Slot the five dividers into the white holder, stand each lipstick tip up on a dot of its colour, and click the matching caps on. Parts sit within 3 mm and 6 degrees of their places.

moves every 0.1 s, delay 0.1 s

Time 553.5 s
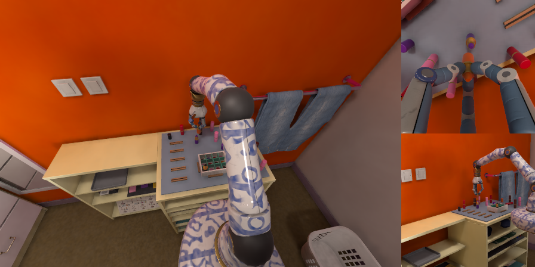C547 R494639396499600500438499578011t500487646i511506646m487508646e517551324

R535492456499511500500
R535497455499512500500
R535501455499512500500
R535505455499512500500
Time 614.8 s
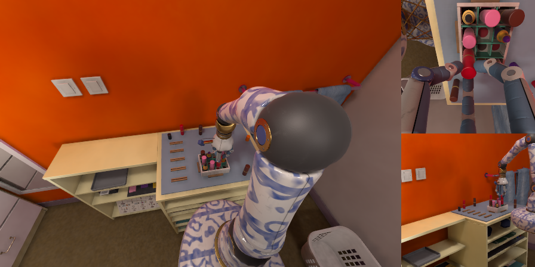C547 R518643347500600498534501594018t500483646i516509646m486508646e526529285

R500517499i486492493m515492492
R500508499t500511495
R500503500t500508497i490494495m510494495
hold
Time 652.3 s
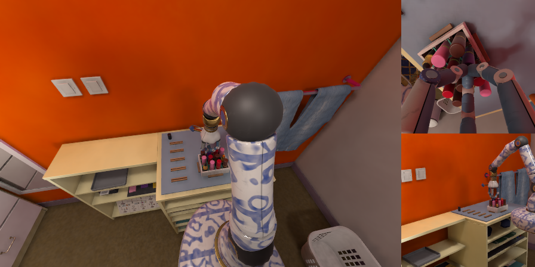C547 R507646362500600499576501565000t500493645i506504645m494504645e517534298

Rt500496502
R501500500i503502502m497502502
R501490500t500495503i503502503m496502503
R500489500i503502502
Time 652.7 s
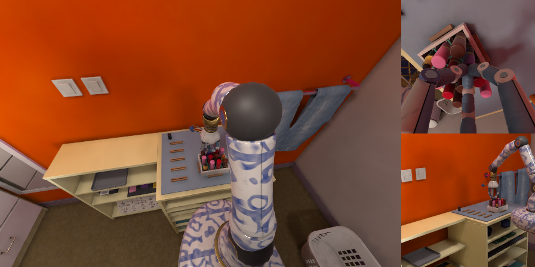C546 R507646362500600499576501565002t500491646i508504645m493504645e517534298

Rt500501500i501500500m499500500
Ri499499499
R500499501m501499499
R500500500
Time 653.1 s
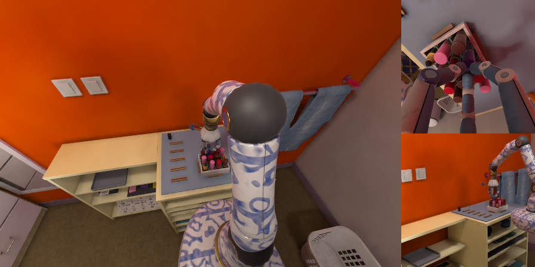C547 R507643362500600499576501565006t500489647i510506647m490506647e517533297

R500505500
R500510500
R500511500
R500511500
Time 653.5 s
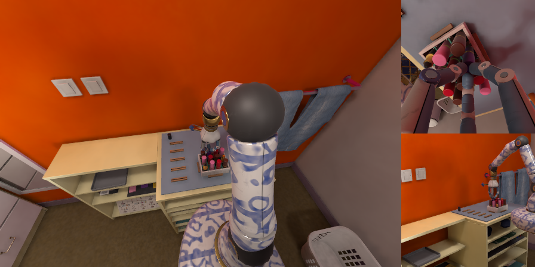C547 R506645362500600499576501565005t500490647i509505646m491505647e517534298

R500512500m500501501
R500514500i500502501
R500516499
R500513499t500499500m498503502
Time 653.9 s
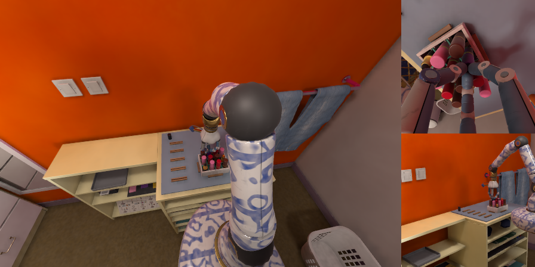C546 R506647363500600500576500565002t500490646i508504645m492503645e516534299

R500501499i502503503m497504503
R500489500m497504504
R500487500t500502499i500501500m500501500
Rt500500501i500499500m500499500
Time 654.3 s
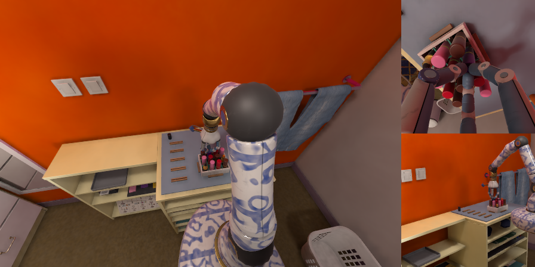C547 R507645362500600499576501565006t500489646i509506647m491506647e517534297

hold
Rt500499501i501500501
R501498501t500497500i502501500m498501500
R507495504t500492500i507504500m493504500
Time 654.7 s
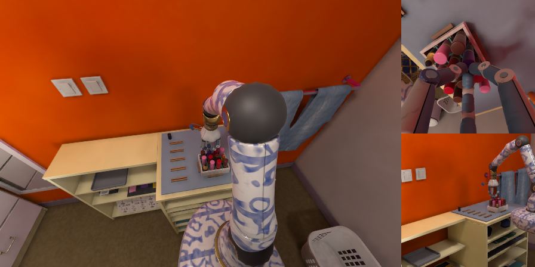C547 R507643362500600499576501565005t500489647i509505647m491505647e517533297

R515492509501501500500t500487500i512507500m488507500
R527493516502502501500t500484500i515509500m485509500
R537497522502503501500
R544502526502503500500
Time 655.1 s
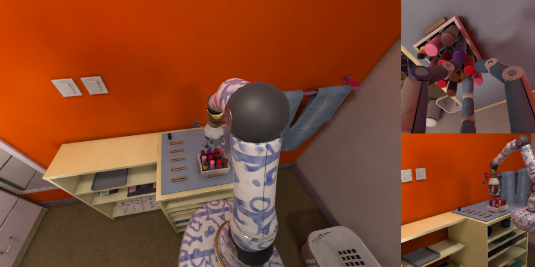C546 R512641366500600500577500564029t500477647i519511647m481511647e519534298

R546506527503502500500
R547508527503502500500
R546509527503503500500
R545510527503503501500
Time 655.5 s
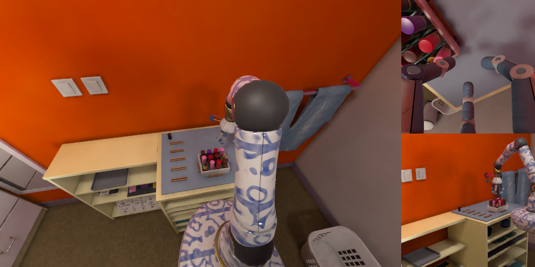C547 R533643379498600504580499561044t500470647i526515647m474515647e524539309

R545511527503503501500
R546512527503503500500
R544513526503503500500
R543515525504502500500
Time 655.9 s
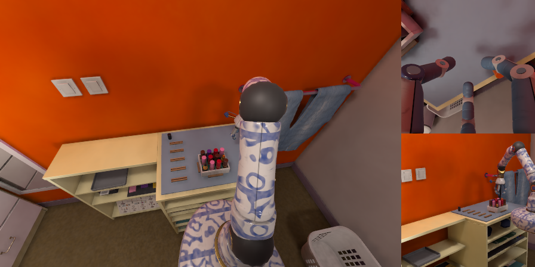C547 R550648389497600507582498557044t500470647i526515647m474515647e530544317

R539516523504502500500
R529515518
R518513513502501500500
R508508507501501500500
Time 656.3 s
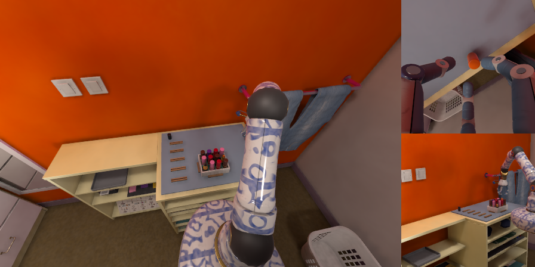C547 R566655400497599510584497555044t500470647i526515647m474515647e539554327

hold
hold
hold
R500506500t500504500i498499500m502498500
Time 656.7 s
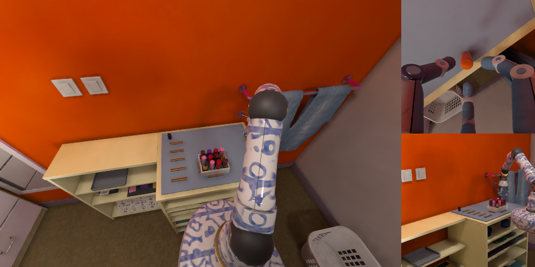C547 R568656401497599511584497554044t500470647i526515647m474515647e540555328

R500512500t500506500i496497500m504497500
R500515500t500506500m504497500
R499514500t500506500i496498500m505498500
R500512500t500506500i496498500m505498500
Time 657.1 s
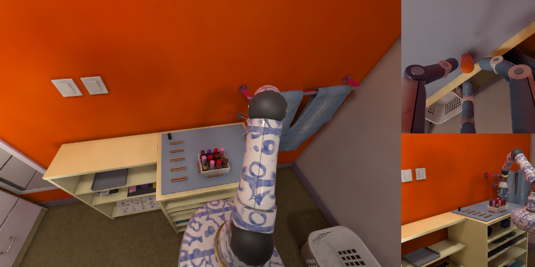C547 R568660401497599511584497554035t500476647i523513647m477513647e540556329

R500509500t500506500i496498500m505498500
Rt500506500i496498500m505497500
Rt500506500i496498500m505497500
Ri496497500m505497500
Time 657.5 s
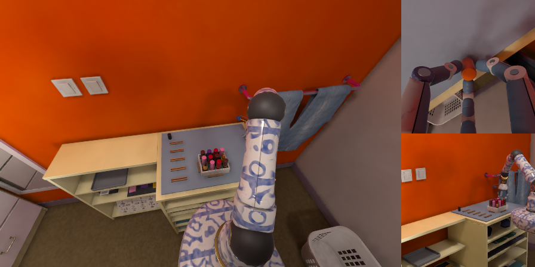C547 R568664401497599511584497554022t500484647i518511647m483510647e540558331

R500499499t500500499i495497500m500499499
R496492495t500506497i495497497m506496496
R490484489t500511495i489494494m512492493
R481475480500499500500i490495494
